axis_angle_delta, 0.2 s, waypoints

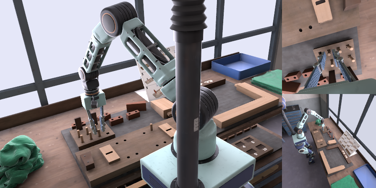R 539 112 77, 0 0 -100, 10 100 0, 28. Base. Camera -449 490 731, 76 -49 -43, -56 -82 -7

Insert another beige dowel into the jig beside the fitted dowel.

position: 0.0 0.0 -1.0; rotation: -0.09 0.75 0.66 0.8
base: 0.0 0.0 0.0
